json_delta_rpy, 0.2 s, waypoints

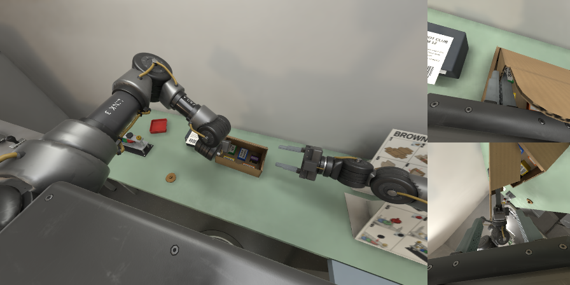R 487 -131 204, 20 94 -29, -57 -13 -81, 60. L 544 116 130, 71 -6 -70, -3 -100 5, 2. Base. Camera 122 22 664, 60 19 -78, 30 -95 0

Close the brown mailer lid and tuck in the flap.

{"right": {"position": {"x": 0.3, "y": 3.0, "z": 11.6}, "rotation": {"roll": 18.1, "pitch": 10.4, "yaw": 6.2}}, "left": {"position": {"x": 0.1, "y": 1.2, "z": -0.2}, "rotation": {"roll": -0.3, "pitch": -0.2, "yaw": -0.1}, "grip": 0.00}, "base": {"forward": -0.1, "left": 0.0, "turn_left": 0.0}}
